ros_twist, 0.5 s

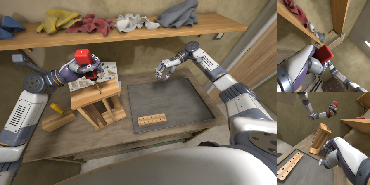R 518 -266 311, -20 39 -90, 2 92 40, 30, tips 15 24 124, 21 69 125, 4 69 126, -12 70 122, -28 72 109. L 445 53 516, -48 -87 11, -87 47 -12, 0, tips 20 -41 118, 21 -54 120, 6 -43 118, -11 -42 111, -27 -60 110. Base. Head -14 52. Camera 120 -19 738, 60 -15 -79, -24 -97 0

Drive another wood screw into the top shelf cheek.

right_twist: {linear: {x: 0.000, y: 0.000, z: 0.000}, angular: {x: 0.00, y: 0.00, z: 0.00}}
right_gripper: {position: 0.031}
right_thumb: {thumb_x: 0.000, thumb_y: 0.000, thumb_z: 0.000}
right_index: {index_x: 0.000, index_y: 0.000, index_z: 0.000}
right_middle: {middle_x: 0.000, middle_y: 0.000, middle_z: 0.000}
right_ring: {ring_x: 0.000, ring_y: 0.000, ring_z: 0.000}
right_little: {little_x: 0.000, little_y: 0.000, little_z: 0.000}
left_twist: {linear: {x: -0.001, y: -0.001, z: -0.003}, angular: {x: 0.00, y: 0.00, z: 0.00}}
left_gripper: {position: 0.000}
left_thumb: {thumb_x: 0.000, thumb_y: 0.000, thumb_z: 0.000}
left_index: {index_x: 0.000, index_y: 0.000, index_z: 0.000}
left_middle: {middle_x: 0.000, middle_y: 0.000, middle_z: 0.000}
left_ring: {ring_x: 0.000, ring_y: 0.000, ring_z: 0.000}
left_little: {little_x: 0.000, little_y: 0.000, little_z: 0.000}
cmd_vel: {linear: {x: 0.000, y: 0.000}, angular: {z: 0.000}}
head: {pan: 0.00, tilt: 0.00}
